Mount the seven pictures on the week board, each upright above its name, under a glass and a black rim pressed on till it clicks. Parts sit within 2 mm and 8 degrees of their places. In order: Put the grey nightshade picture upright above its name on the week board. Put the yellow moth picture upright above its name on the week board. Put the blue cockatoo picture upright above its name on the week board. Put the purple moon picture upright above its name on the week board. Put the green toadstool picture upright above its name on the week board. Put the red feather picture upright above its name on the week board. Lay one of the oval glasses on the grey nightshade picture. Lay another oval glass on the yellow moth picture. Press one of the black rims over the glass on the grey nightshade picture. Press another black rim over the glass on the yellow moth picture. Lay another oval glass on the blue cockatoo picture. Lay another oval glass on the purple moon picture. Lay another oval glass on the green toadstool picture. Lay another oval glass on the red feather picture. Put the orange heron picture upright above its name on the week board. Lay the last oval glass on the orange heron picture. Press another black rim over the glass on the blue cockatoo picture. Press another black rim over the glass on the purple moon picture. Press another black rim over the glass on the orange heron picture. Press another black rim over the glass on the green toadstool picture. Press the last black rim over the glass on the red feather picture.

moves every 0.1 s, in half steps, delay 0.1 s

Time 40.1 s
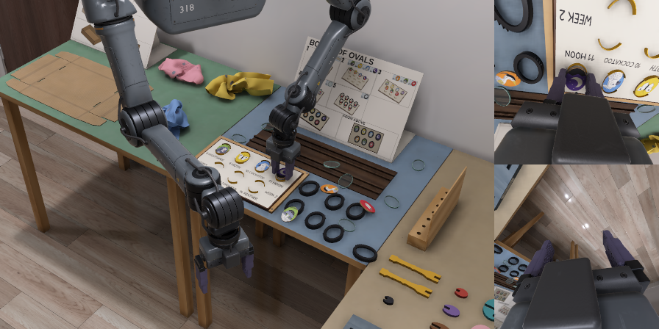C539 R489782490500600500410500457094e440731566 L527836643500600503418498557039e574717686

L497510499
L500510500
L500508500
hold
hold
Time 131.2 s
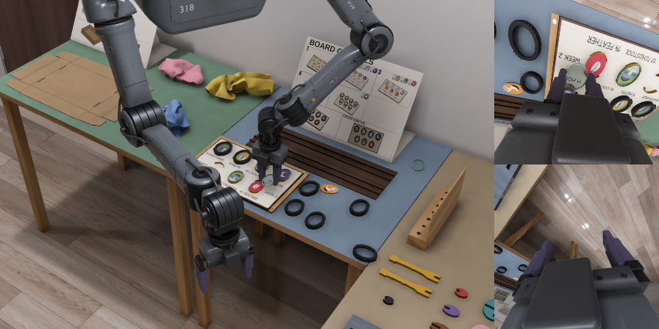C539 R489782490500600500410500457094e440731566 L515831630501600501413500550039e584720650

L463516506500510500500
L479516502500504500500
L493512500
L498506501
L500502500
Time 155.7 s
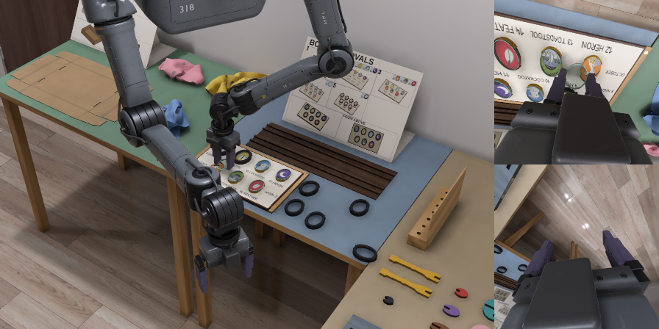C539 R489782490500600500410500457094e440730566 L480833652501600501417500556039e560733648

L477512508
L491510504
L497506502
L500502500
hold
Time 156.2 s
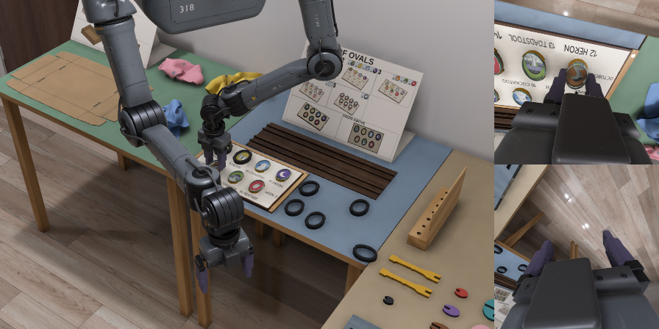C539 R489782490500600500410500457094e440730566 L475835654501600501417500556039e553735648

hold
L500508500498500501500
L500514500
L500510500
hold
hold
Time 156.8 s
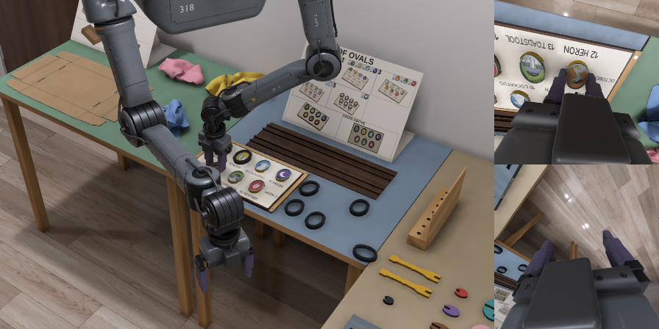C539 R489782490500600500410500457094e440731566 L475837654500600500417500556039e552735648

L500502500500502500523
hold
hold
hold
hold
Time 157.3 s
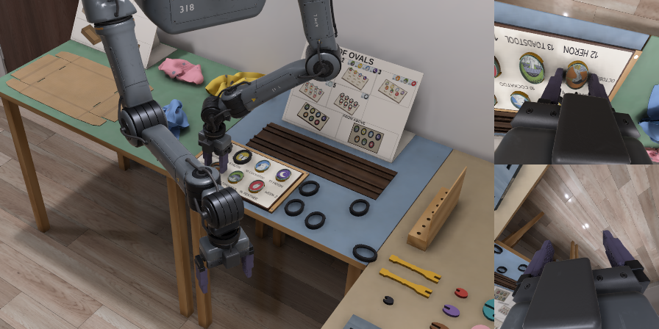C539 R489782490500600500410500457094e440730566 L475838654500600500418500557057e552735648

hold
L500490500
L502474499500498500500e514496493
L520466487
L549468465500498500500
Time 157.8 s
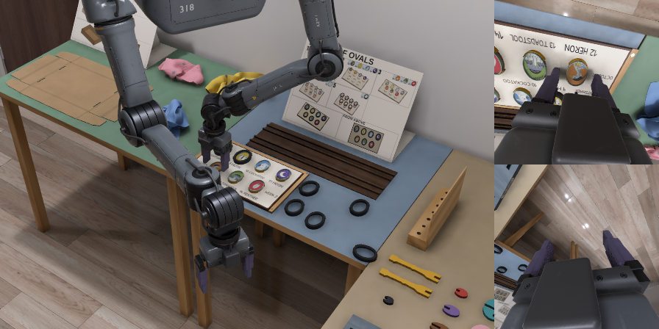C539 R489782490500600500410500457094e440730566 L475834653500600500417500556062e554735647

L579474445500496500500
L595482434500496500500
L601490427500496500500e578462508
L602496426e568462505
L602500426500496500500e558464507
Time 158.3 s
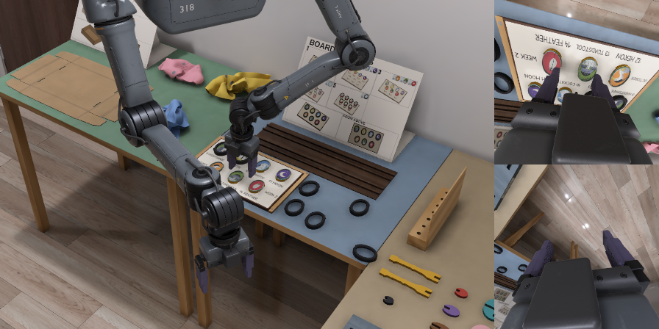C539 R489782490500600500410500457094e440731566 L499828637500600500416500554062e573727648

L603502428e549466505
L602506429500496500500e542470498
L596510431e533474492
L581514441500496500500e524480489
L567516453e515486487
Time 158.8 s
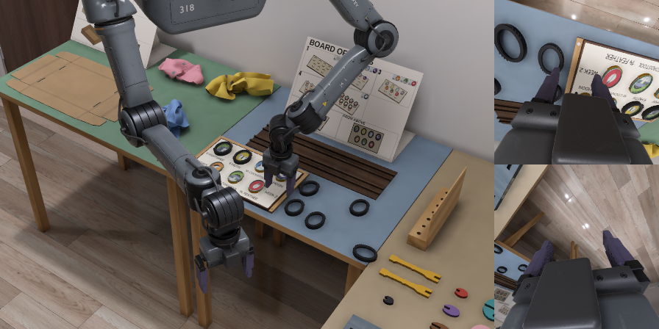C539 R489782490500600500410500457094e440731566 L526830617500600500414500551062e586718649

L547518466
L527520482
L510516491
hold
L502502499
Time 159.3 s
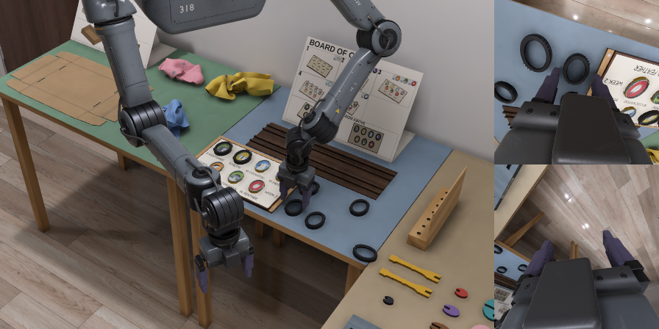C539 R489782490500600500410500457094e440731566 L535834611500600500414500550062e588717646

hold
hold
L500512500
L500524500
L497528499
L499524498
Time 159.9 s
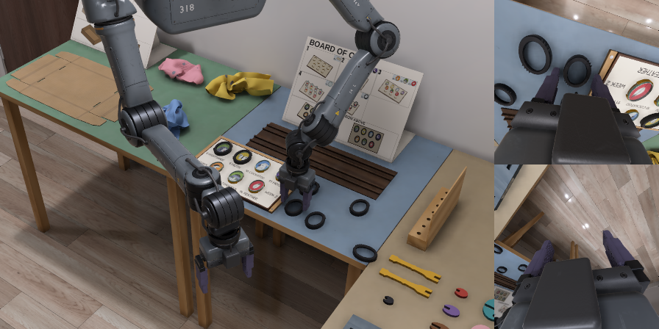C539 R489782490500600500410500457094e440731566 L536837611500600500414500550062e587718645

L501514502
hold
hold
hold
L500500500500500500480
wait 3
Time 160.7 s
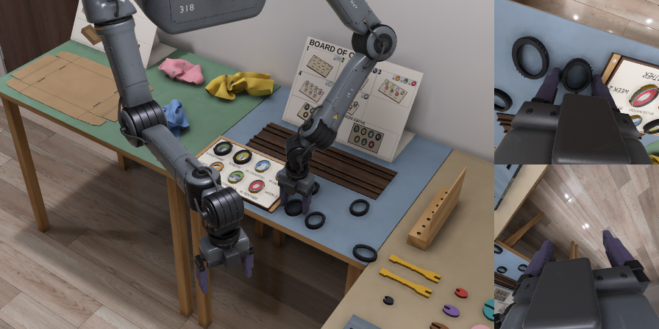C539 R489782490500600500410500457094e440731566 L535840611500600500414500550062e585719645

hold
hold
L500492500
L500478500
L495464513
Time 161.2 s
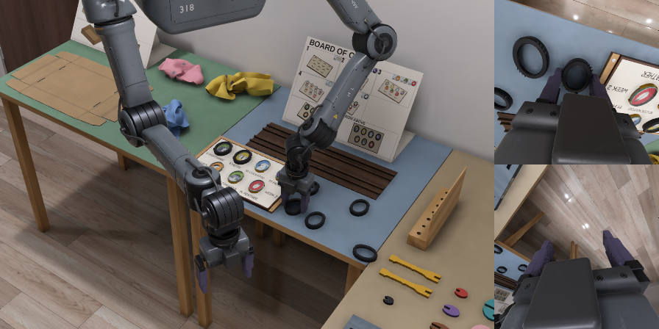C539 R489782490500600500410500457094e440731566 L535839611500600500414500550053e585719645

L484456537500502500500
L469458564e520482530
L454468586500504500500e512488533
L448480598500504500500e501496533
L445490605500504500500e494502531
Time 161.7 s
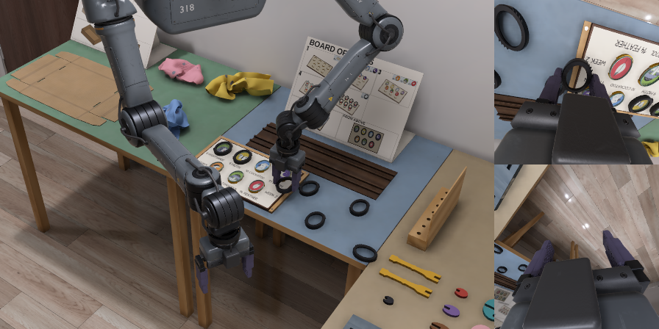C539 R489782490500600500410500457094e440731566 L527829626500600500415500552053e590715652

L449498600500504500500e488510522
L452506593500504500500e483516514
L457510580500504500500e477518508
L468514563500504500500e476518504
L479518543
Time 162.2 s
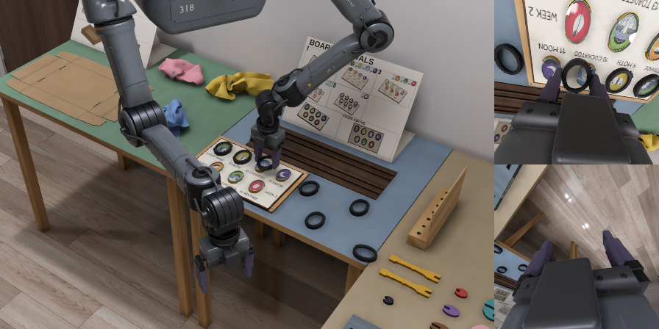C539 R489782490500600500410500457094e440731566 L514830651500600500417500555053e586718657

L488520525
L493516512
L499510503
hold
hold
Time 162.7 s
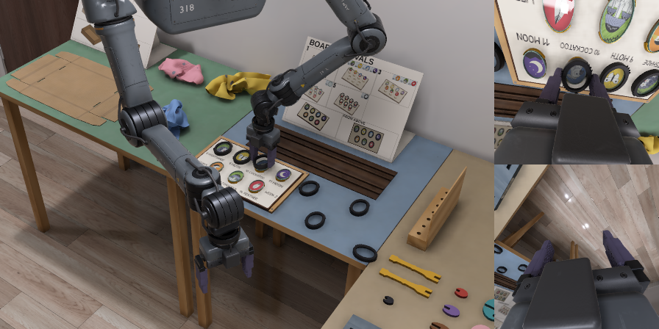C539 R489782490500600500410500457094e440731566 L512834656500600500417500556053e582721658

hold
L501508497
L501514497
L499514498
L500514500
L501514502
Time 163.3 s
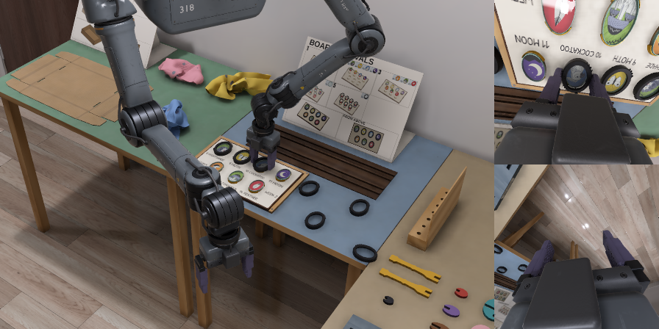C539 R489782490500600500410500457094e440731566 L512836656500600500417500556053e581722658

L500512500
L500512500
L500516500
hold
hold
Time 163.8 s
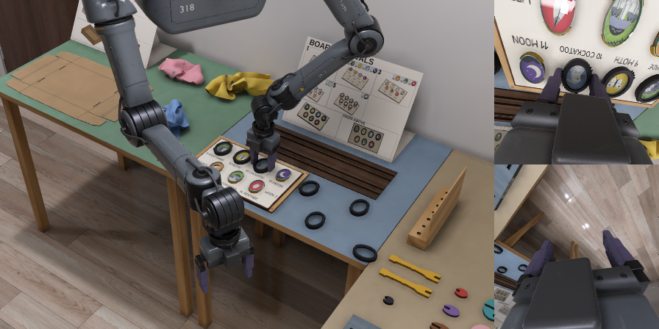C539 R489783490500600500410500457094e440731566 L512838656500600500417500556054e580722658

hold
L500506500
L500502500
L500500500
hold
hold
L500500500500500500523
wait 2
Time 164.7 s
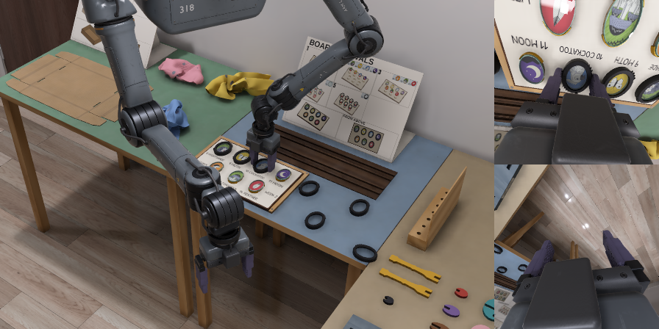C539 R489782490500600500410500457094e440731566 L512838656500600500417500556053e580723658

hold
hold
hold
hold
hold
L500492500
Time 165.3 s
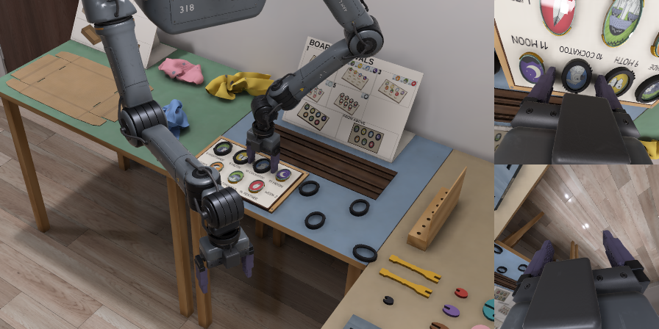C539 R489782490500600500410500457094e440731566 L512838656500600500417500556076e580722658

L500478500
L507470496500492500500
L517470489500480500500
L532476479500464500500e528474517
L545482470500448500500
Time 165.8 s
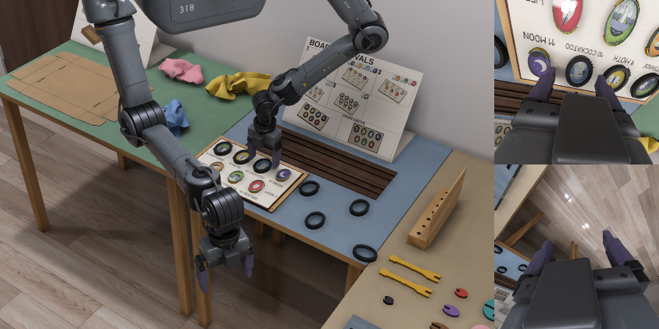C539 R489782490500600500410500457094e440731566 L514832655500600500413500550076e584719660

L556486462499436498500
L561490461500432500500
L563496458500430500500e521472527
L564500455500428500500e517478518
L562504456500428500500e512482514
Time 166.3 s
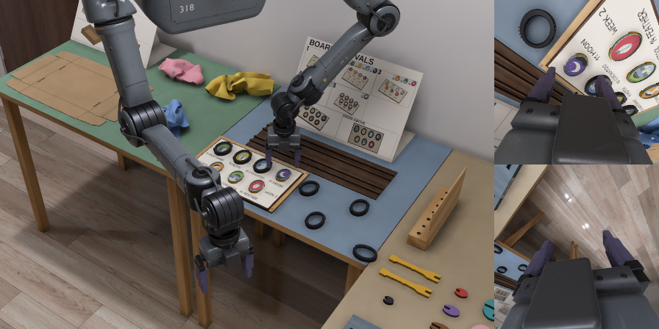C539 R489782490500600500410500457094e440731566 L529829645500600500400500493076e590711668

L563508460500428500500e506488513
L556512462499434498500e503494508
L548516468499444498500
L532520476500460500500
L520522487500478500500
